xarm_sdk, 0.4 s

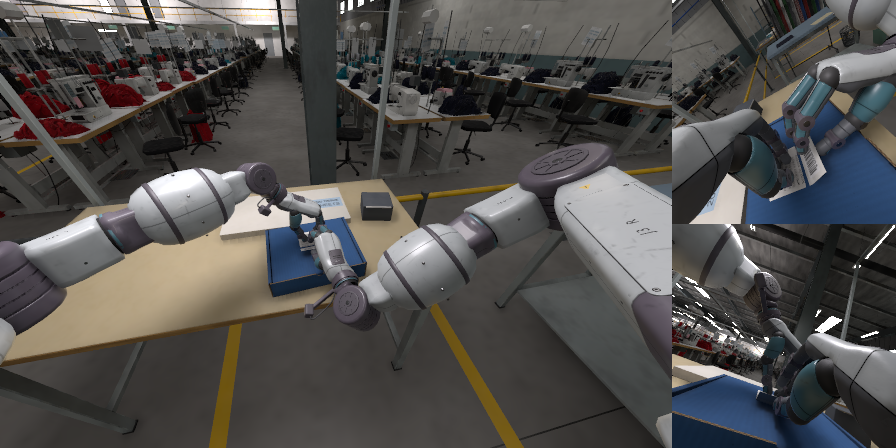R 706 -50 99, 78 23 -58, 61 -7 79, 18, tips 22 39 153, 30 77 155, 5 77 154. L 772 -37 84, -1 -1 -100, -18 98 -1, 9, tips 23 -45 152, 30 -74 154, 6 -73 154. Base. Camera 219 -17 581, 76 -15 -63, -20 -98 0
right.set_servo_cartesian([705.5, -49.5, 99.2, 126.1, -11.2, 98.5])
right.set_gripper_position(129)
right.move_thumb(21.6, 38.8, 153.4)
right.move_index(29.9, 77.3, 154.6)
right.move_middle(5.3, 77.4, 154.2)
left.set_servo_cartesian([772.5, -36.9, 84.3, -179.6, -0.4, -169.8])
left.set_gripper_position(61)
left.move_thumb(23.0, -45.1, 152.3)
left.move_index(29.9, -74.5, 154.1)
left.move_middle(6.1, -73.5, 154.0)
base.move(0.0, 0.0, 0.0)

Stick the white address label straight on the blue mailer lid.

right.set_servo_cartesian([697.8, -50.3, 101.5, 126.2, -11.2, 98.5])
right.set_gripper_position(130)
right.move_thumb(21.2, 38.3, 153.4)
right.move_index(30.1, 77.9, 154.8)
left.set_servo_cartesian([773.7, -36.1, 82.8, -179.6, -0.4, -169.8])
left.set_gripper_position(90)
left.move_thumb(21.3, -41.9, 153.1)
left.move_index(29.9, -74.7, 154.1)
left.move_middle(6.0, -74.1, 154.3)
base.move(0.1, 0.0, 0.0)
